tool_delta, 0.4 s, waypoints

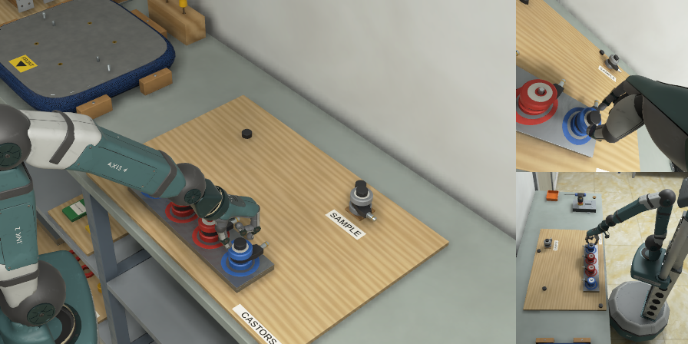R -39 1165 1126, 0 100 0, 88 0 48, 21, tips 15 22 124, 15 72 125, 7 43 73. Base. Camera 1264, 0 66 75, 100 0 0

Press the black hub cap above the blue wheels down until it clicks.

R500483492500500500499t500499500i500500500m500500501 B500500500
